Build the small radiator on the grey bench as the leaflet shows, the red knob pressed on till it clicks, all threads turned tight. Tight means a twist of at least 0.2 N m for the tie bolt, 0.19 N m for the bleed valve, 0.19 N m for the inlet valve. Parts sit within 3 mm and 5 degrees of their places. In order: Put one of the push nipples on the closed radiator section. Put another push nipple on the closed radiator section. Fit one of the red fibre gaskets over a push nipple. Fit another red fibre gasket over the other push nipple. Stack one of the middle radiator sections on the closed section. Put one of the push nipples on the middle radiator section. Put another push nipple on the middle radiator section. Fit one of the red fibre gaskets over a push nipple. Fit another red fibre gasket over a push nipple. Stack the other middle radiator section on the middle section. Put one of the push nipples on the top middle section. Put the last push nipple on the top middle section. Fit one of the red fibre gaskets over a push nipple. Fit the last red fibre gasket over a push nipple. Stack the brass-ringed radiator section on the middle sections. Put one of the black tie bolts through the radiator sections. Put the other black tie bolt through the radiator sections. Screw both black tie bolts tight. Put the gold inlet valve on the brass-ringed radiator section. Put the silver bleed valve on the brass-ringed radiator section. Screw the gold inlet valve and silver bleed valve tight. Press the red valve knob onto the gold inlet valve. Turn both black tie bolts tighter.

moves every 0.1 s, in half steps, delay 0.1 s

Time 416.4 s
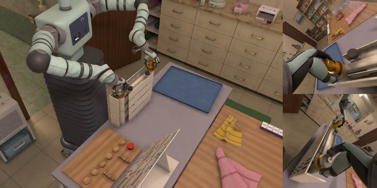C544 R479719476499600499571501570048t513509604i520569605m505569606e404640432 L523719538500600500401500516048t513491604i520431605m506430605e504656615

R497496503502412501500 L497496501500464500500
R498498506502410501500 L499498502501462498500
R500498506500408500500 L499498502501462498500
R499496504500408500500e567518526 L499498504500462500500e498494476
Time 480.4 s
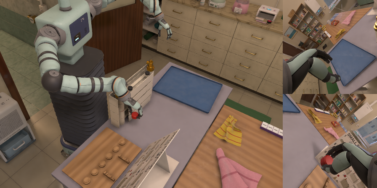C544 R501731450500600500590500456025t513521604i521558605m504559605e413666433 L544701595500600500414501551050t513491605i520429606m506429606e481648667

R519460594500482500500
R521460595500482500500
R521460595502482501500
R522460593502482501500e550484531
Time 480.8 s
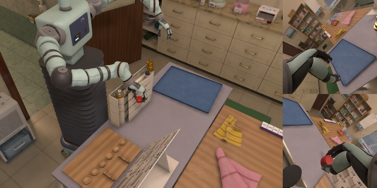C544 R506723471500600499595500469025t513521604i521558605m504559605e423664437 L544701595500600500414501551050t513491605i520429606m506429606e481648667

R522460593500482500500e553482536
R520460592500480500500e553484541
R519462594502480501500t502534484i496482493m501480491
R519460594503482499500
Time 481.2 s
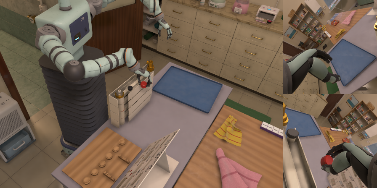C544 R512715492499600499599500483025t513521604i521558605m504559605e434660445 L544702595500600500414501551050t513491605i520429606m506429606e481648667

R520458592501482498500
R520460592500482500500
R520462592500480500500t505535485i498483494m498481492
R518462592501478498500
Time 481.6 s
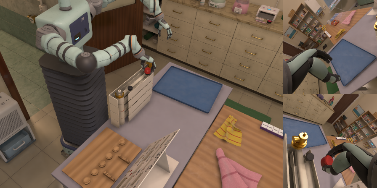C544 R517706513499600499600501498025t510520604i520557605m506559605e446657456 L544702595500600500414501551050t513491605i520429606m506429606e481648667

R519466590503476499500
R516488578503482499500
R512510562501488498500
R505510534
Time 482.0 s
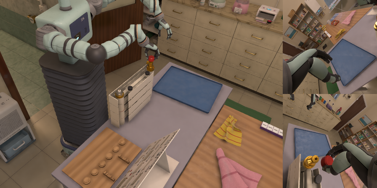C544 R522701533499600500599501514025t510520604i520557605m505559605e454655469 L544702595500600500414501551050t513491605i520429606m506429606e481648667

R499502508
hold
Rt507535484i497483494m500480491
hold
